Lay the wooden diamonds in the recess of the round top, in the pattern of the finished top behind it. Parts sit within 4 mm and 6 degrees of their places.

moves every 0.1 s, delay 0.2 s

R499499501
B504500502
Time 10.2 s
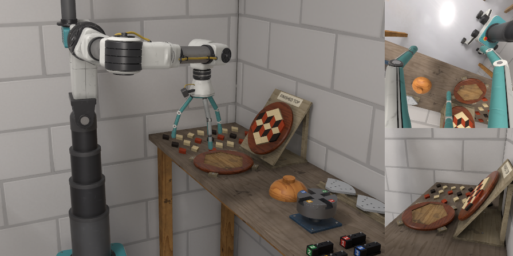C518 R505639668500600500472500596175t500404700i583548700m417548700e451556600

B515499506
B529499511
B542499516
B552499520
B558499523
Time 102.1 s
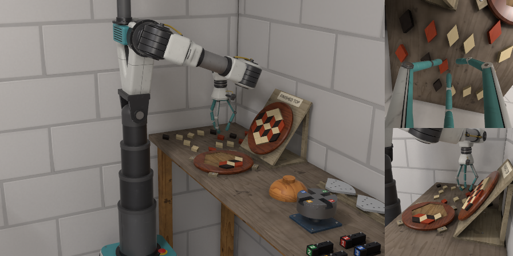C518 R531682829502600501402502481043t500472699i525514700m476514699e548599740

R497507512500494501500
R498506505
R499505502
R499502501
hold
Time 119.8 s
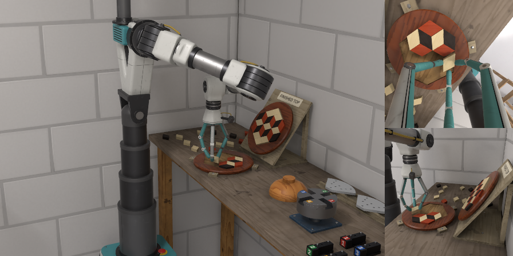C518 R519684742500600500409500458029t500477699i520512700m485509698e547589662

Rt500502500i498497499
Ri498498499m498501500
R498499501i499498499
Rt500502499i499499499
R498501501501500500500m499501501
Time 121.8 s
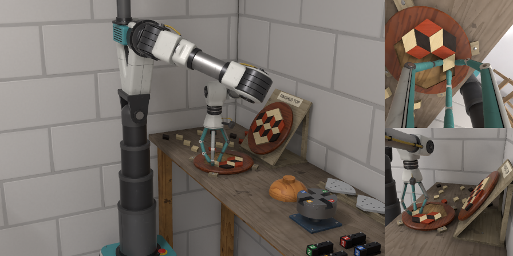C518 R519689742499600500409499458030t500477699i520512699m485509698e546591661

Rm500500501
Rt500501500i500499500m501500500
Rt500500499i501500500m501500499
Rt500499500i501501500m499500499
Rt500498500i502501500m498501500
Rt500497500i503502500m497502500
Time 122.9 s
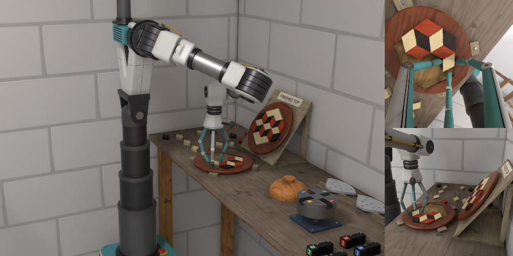C518 R519689742499600500409499458039t500472700i523514699m481512698e546591661

R499489501i500500501m497501501
R499491501m496502501
Ri499499500
hold
hold
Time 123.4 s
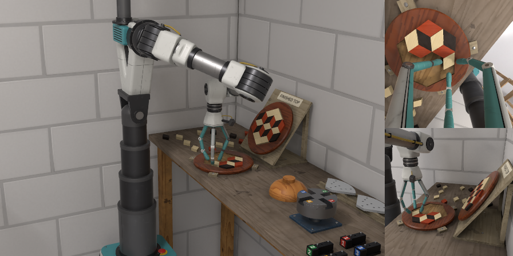C518 R519686742499600501409499458041t500473700i525515700m478513699e546590661

R498499500t500499500
hold
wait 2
R501492507
R503486516
R507486533500501500500e515498527
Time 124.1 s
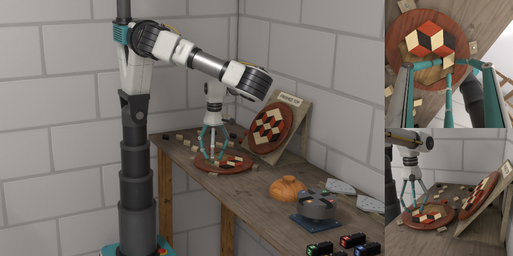C518 R519686742499600500409499458042t500472700i524514699m477513699e546590661

R511491548500502500500
R514495561500502500500
R517497568500503499500
R517498571500503499500
R516499571500503499500
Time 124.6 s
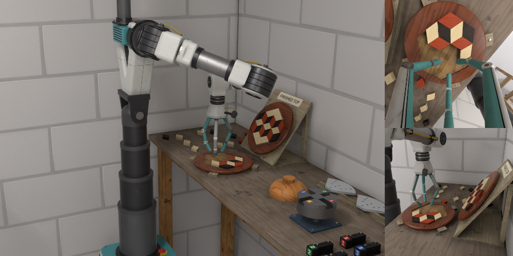C518 R523682758499600500408499460042t500472700i524514699m477513699e551591674

R516499572500503500500e508506563
R517499571
R517499572501503499500
R517499571501503499500
R517499571501503499500
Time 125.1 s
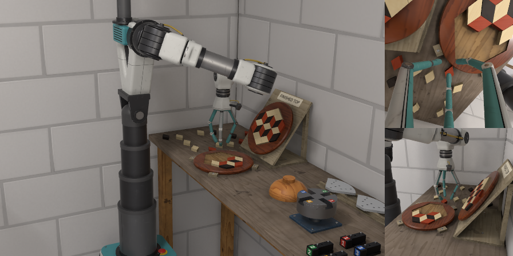C518 R530682787499600500407499464042t500472700i524514699m477513699e556595701

R517498571
R517498572500503499500
R517499571
R516499569501503499500
R515499566501503499500
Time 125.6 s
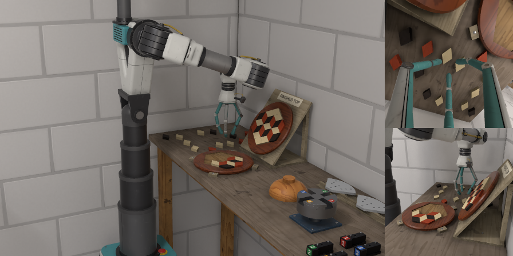C518 R538682815499600499405499467042t500472700i524514699m477513699e553596727

R513500558
R510502547501502499500
R507505531
R504507517
R501507507
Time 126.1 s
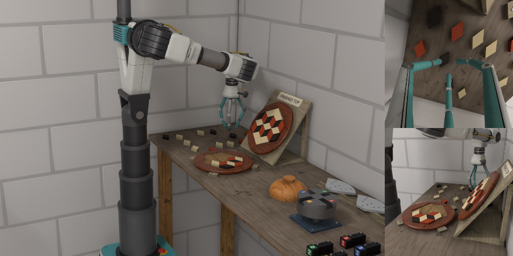C518 R543683838499600499405499470042t500472700i524514699m477513699e545595750

R500505502
hold
hold
hold
hold
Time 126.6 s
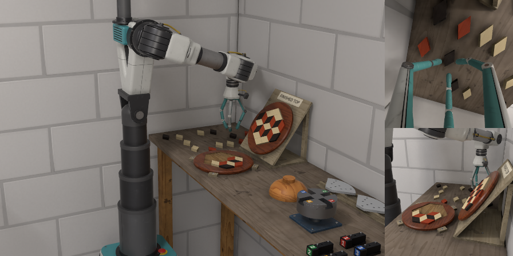C518 R545685842500600500404500471042t500472700i524514699m477513699e542596754

R498509500
R498519500
R498522499
R498518500
R499511500
hold
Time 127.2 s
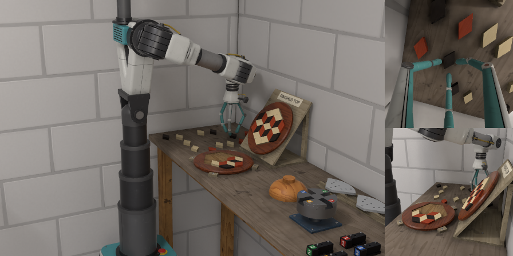C518 R544691842500600500404500471042t500472700i524514699m477513699e541598755

hold
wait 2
Rt500503500i498499500m502499500
Rt500505500i496498500m504498500
Rt500505500i496498500
Rt500503499i496498499m504498499
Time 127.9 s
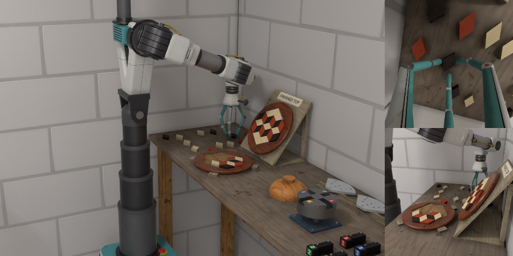C518 R544693842500600500404500471042t500472700i524514699m477513699e540599755

R498498500t500504499i495497499m505497499
R498492500t500504499i495496499
R499485500t500504499
R499476498500498500500t500504499i496495499m502499500
R497471492500496500500
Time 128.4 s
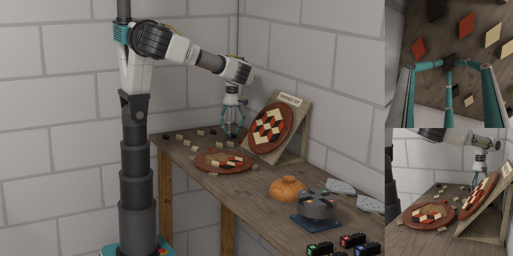C518 R544692842500600500404500471030t500477699i519513699m484509698e540599755

R492475477499490500500i497495499
R488482460499484500500t500503500i498495499m499501500
R484490445499479500500t500502500i499496499m498501500
R482494438500477500500m497502500
R481496435500476501500t500501500i499497500m497501501
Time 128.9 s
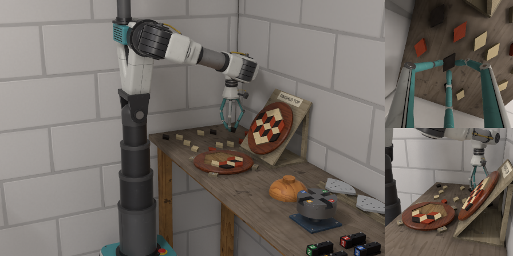C518 R543684836500600500407500462029t500477699i519513699m485509698e546595748

R481498434499475501500i499498500
R481498434499475501500t500503499i496496499m501499500
R481498435499475500500i496497498
R480498435499476500500i496497499
R481498435499476500500i498497499
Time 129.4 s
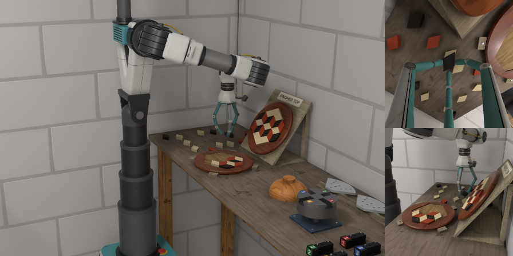C518 R536682810500600501425501434032t500477700i521512700m482510699e555594724

R481498435499476501500i497496499
R481498435499475501500
R480498435499475501500
R480498435499475500500e496486442
R481498437499476500500e494484444
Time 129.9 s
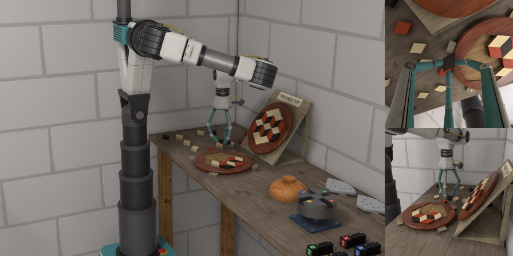C518 R529682784500600501452501413031t500477699i520512699m484509699e557591701

R482498440499477500500
R484499448499480500500
R487501457500484501500
R491504471500490501500
R494506484
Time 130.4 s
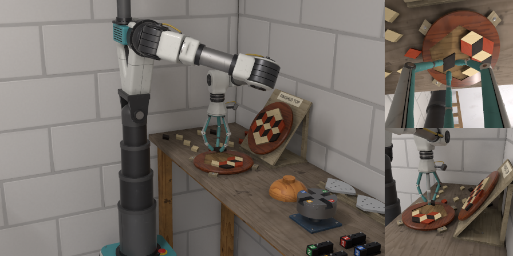C518 R523682759501600500483500402031t500477699i520512699m484509699e555586680

R497506494499498500500
R498504499
hold
hold
hold
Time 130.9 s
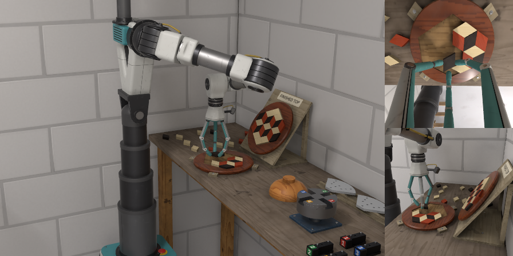C518 R521684751500600500492500400031t500477699i520512699m484509699e553585673

R499504500499499499500
R499508499
R499512499498499499500
R499513499
R499511500
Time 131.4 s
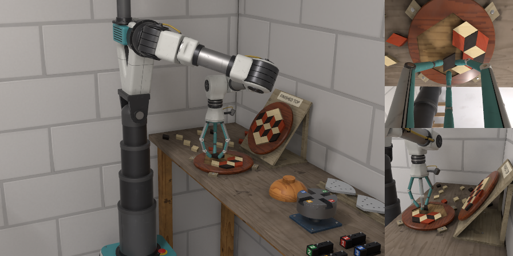C518 R521686751500600499493499400031t500477699i520512699m484509699e553586673

R498508500
R499505501
R499502501
hold
hold
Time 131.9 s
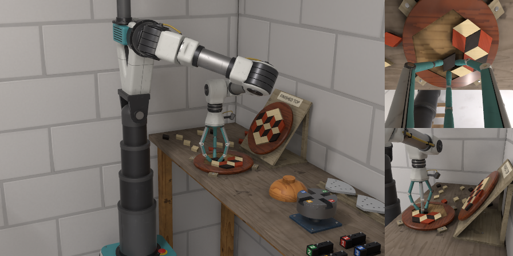C518 R521690750501600498493498400031t500477699i520512699m484509699e553588675

Rt500502500i498497499
Rt500501500i499499500
Rt500499500i501500500m499500500
Ri501501500m499501500
Rt500498500i502501500m498501500
Rt500497500i502501500m497502500
Rt500497500i503501500m496502500
Ri502500500m495503501
Rt500499500
hold
R499499501499500500500m499501500
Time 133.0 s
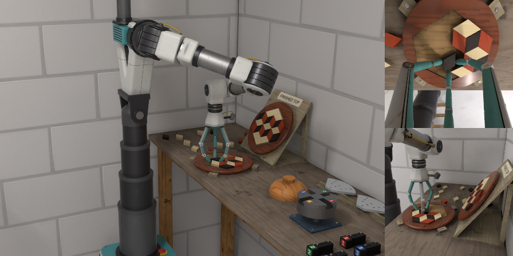C518 R521690750501600498493498400040t500473699i524514700m479512699e553589675

R499497502493500501500m499501500
R499496504486500502500
R499494506480500502500
R500494506478500502500
R500495500483500502500
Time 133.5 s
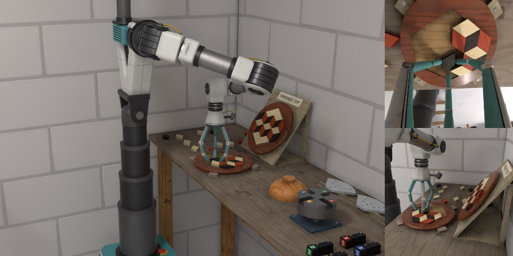C518 R521689750500599489493489401042t500473699i524514700m476514700e554589679

R500496492
R501498487e500495494
R502499485e499494487
R502499488
R501499491
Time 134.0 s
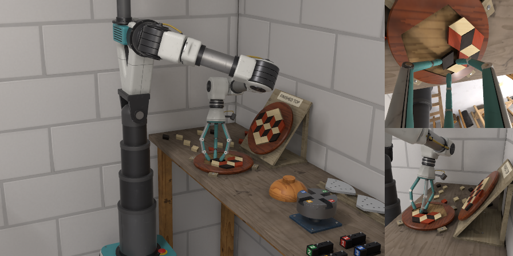C518 R521688748497596472493472404042t500473699i524514700m476514700e556590691

R500499495
R499499497
hold
hold
hold
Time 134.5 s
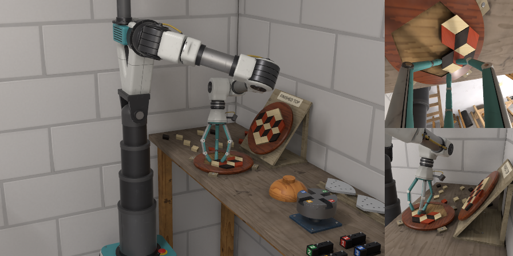C518 R522688744497596472493472404043t500472700i524514700m476514700e556588688

R498498502
R497496503
R497491504
R498486505
R499485511501500500500
R501486520502500500500
R503490535504500499500
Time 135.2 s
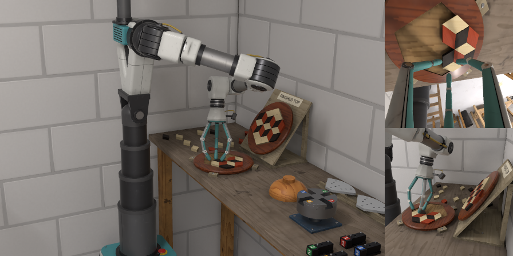C518 R522686745498596472493472404043t500472699i524514700m476514700e557588689

R505494549506500499500
R505497559508500499500
R506498564509500499500
R507498567509500499500
R507498568509500499500e500502539
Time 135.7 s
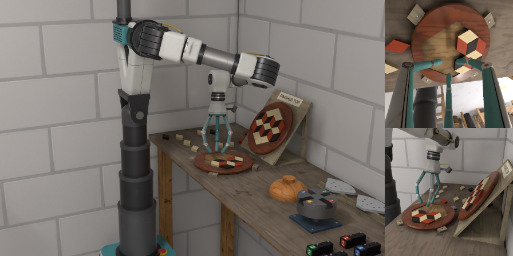C518 R523682760498597478493477403043t500472699i524514700m476514700e558588698

R507499568509500499500
R507499567509500499500
R507499566509500499500
R506499562509499499500
R505500554508499499500
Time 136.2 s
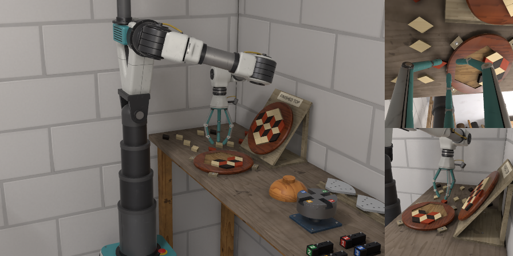C518 R527682787499599489493489401043t500472699i524514700m476514700e557589715

R504502544507500499500
R502505529
R501507516503500499500
R499506507
R499504503
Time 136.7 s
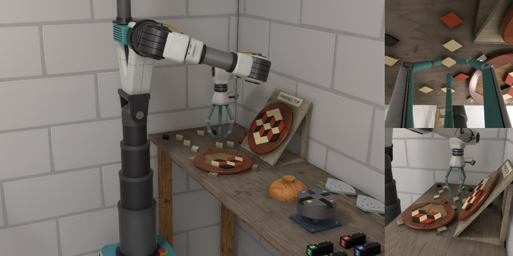C518 R529683808499600498494498400043t500472699i524514700m476514700e555592727

R499502501
hold
hold
hold
R498510500500501500500
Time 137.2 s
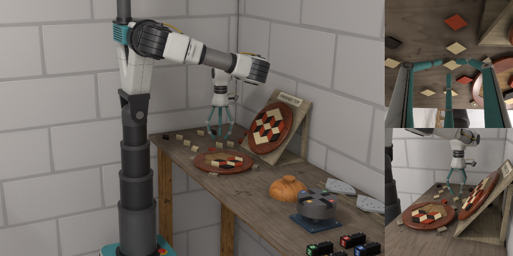C518 R529685811500600500494500400043t500472699i524514700m476514700e554593728

R497519499
R497522499
R497518500
R498511500
hold
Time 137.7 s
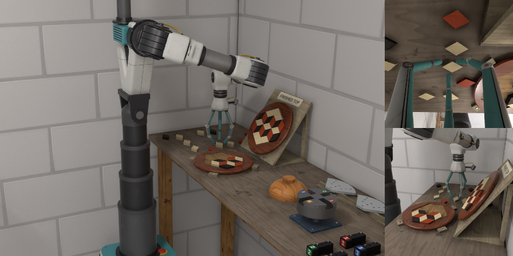C518 R529691810500600500493500400043t500472699i524514700m476514700e553595728

hold
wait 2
Rt500503500i497498500m503498500
Rt500505500i496497500m504497500
Rt500502499i497498499m503498499
Rt500504499i494496498m506497498
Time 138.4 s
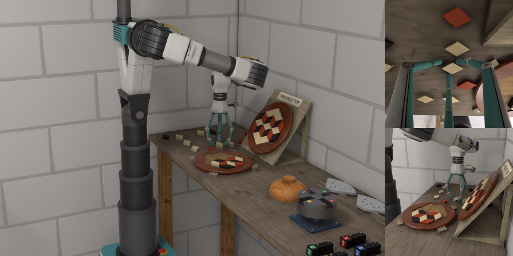C518 R529693810500600500493500400041t500473699i523514700m476514700e553597728

R499498501
R499492501t500504500
R499485500
R500477498
R502472493t500497501i499502501m501501501
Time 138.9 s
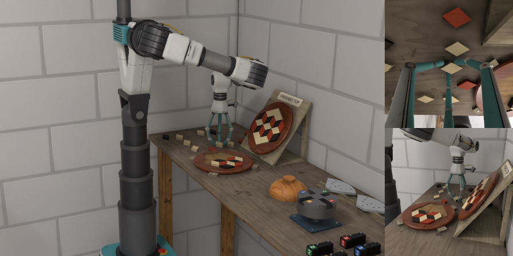C518 R529692810500600500493500400031t500479699i520510699m480510699e553596728

R507475478t500497501
R513482461
R518489448500501500500
R522494441i498500500m502500500
R522496438m503500500
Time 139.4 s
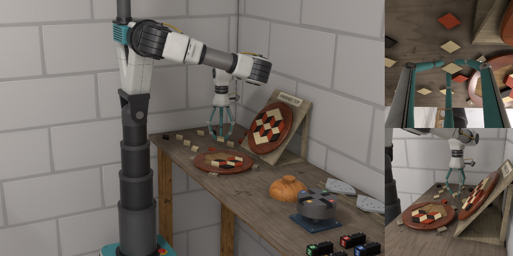C518 R530684806500600500493500400034t500478700i521512700m479512700e556591721

R522497438i497500500
R521497439i497500499e497488438
R520498442499501500500e495486441
R517499450i497499499m503499499
R514500460i497499499
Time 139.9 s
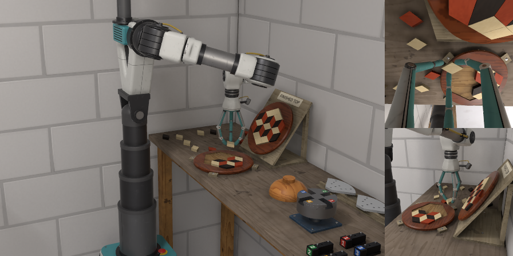C518 R540682780500600501492501400034t500478700i521512700m479512700e558587695

R509503474i496499499m504499499
R505506485m504499499
R501506494
R500504498i496499499
R499502500
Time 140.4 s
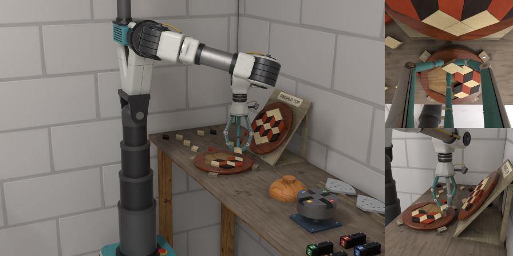C518 R546683765500600500491500400033t500478700i520512700m480511700e556584680

Rm504499498
Ri495499499
hold
Rm504500499
Rm505500499
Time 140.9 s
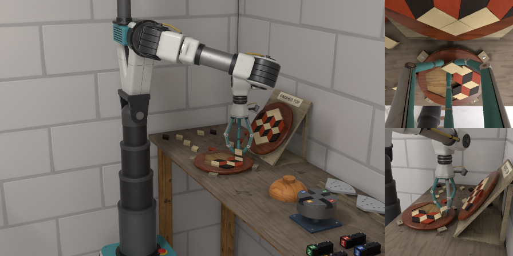C518 R546684764500600500491500400033t500478700i520512700m480511699e555585680

R498500500
R498503499501499500500i495498498
R498506499
R498507499
R498507499500499499500i494499499
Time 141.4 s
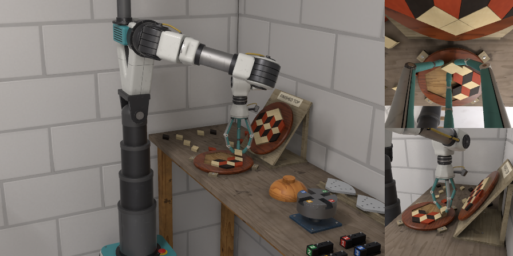C518 R546685764500600501492501400033t500478700i520511699m480511699e555585680

R498506499i494500499m505499500
R498505499
R499505499
R499505499m506499499
R500503499
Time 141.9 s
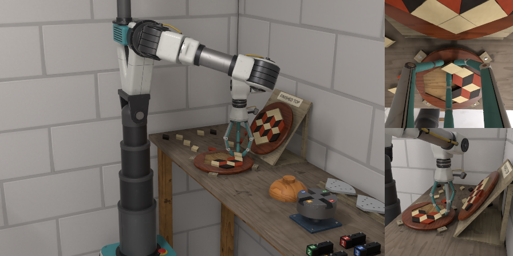C518 R546688763501600501493501400033t500478700i520511699m479512700e555586679

R499501499m507499498
R499499499
hold
Ri494500500
hold
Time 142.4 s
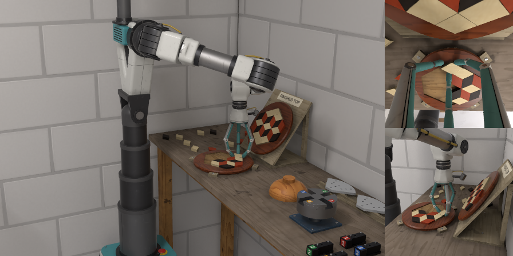C518 R546689763501600501493501400033t500477700i520511699m480511700e554587679

Ri494501500
R499500500i494501499
Rt500496500i498503499m503502498
Rt500495500i500504499m501503498
Ri501505499
Rt500498500i501504500m500502500
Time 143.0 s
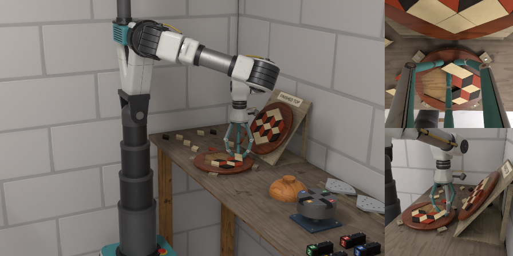C518 R546689763501600501493501400033t500476700i520511700m480511699e554587679

R499497500i501503500m500501500
R499492501i501502500m499501500
R499488501i501501500m498500501
R499489501i502499500m497500501
Ri502498501
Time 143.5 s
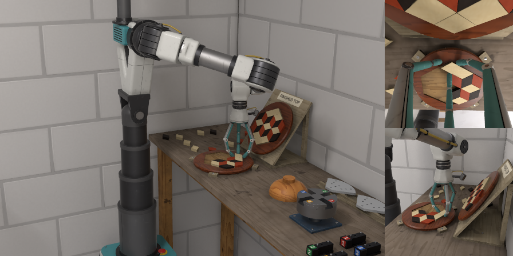C518 R546689762501600501493501400041t500472700i522516699m479514698e554587679

R499496500
hold
hold
R498499501
hold
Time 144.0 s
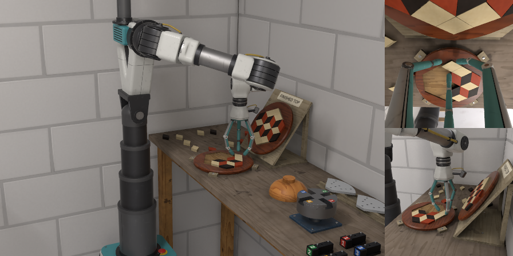C518 R546686763501600501493501400043t500472700i525514700m476514699e555586678

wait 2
R496492505
R491486511
R482485524
R472490536500501500500
R463495544
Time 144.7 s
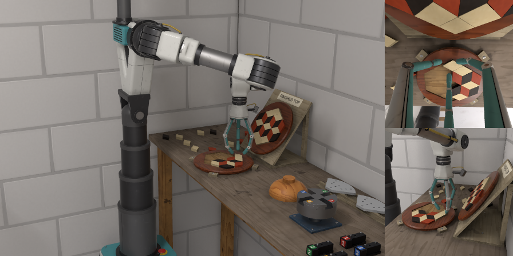C518 R546684764501600501492501400043t500472700i525514700m476514699e555585679

R459498548e506510555
R464499553499501500500
R475499556
R495499559
R512499558
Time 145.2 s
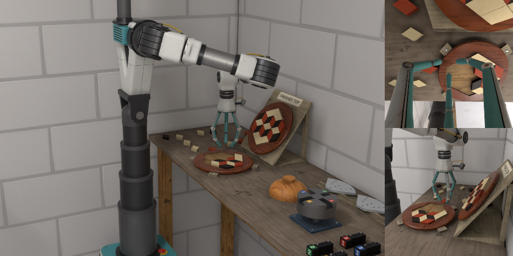C518 R533682780501600500491501400043t500472700i525514700m476514699e558588698

R524499556500501500500
R527499553
R524501547501501500500
R519503539
R512506526
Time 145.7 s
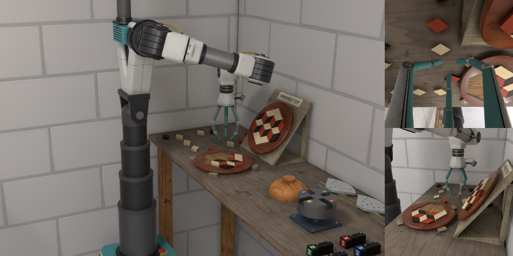C518 R536682803500600499490499400043t500472700i525514700m476514699e557590720

R506507514
R502506506
R500504502
hold
hold
